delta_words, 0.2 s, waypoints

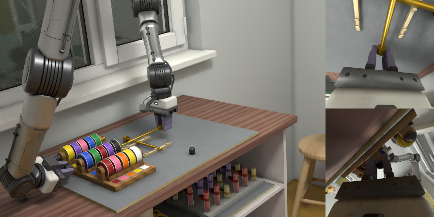R -336 578 1273, 53 29 79, -62 -51 60, 18. L -50 572 1558, 0 100 0, -71 0 70, 18. Camera 628, -3 31 95, 100 10 0

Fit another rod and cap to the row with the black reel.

R right 0 close 8 L left 10 near 10 tipaway 0 close 9
